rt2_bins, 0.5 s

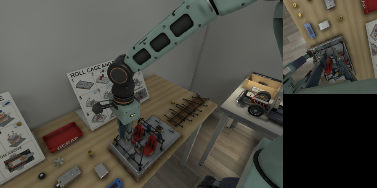R 457 226 136, 0 0 -100, 99 -12 0, 25. Base. Camera 170 442 596, 57 -58 -59, -69 -72 4

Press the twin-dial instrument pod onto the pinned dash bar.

0 125 132 106 127 128 149 255 128 128 128
